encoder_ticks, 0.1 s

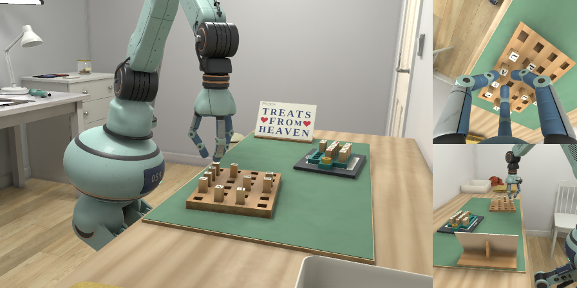R joints 43 19 99 9 55 -54, 348 -325 92, -1 0 -100, 99 11 -1, 25, tips 0 -20 146, 18 10 147, -18 10 147. Torso joints 155. Base. Camera 652 -1195 345, -31 92 -24, 94 33 3
2535,2262,3173,2154,2672,1432,25,0,-20,146,18,10,147,-18,10,147,155,0,0,2048

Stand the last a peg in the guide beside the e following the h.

2537,2269,3183,2158,2654,1430,25,0,-20,146,18,10,147,-18,10,147,155,0,0,2048
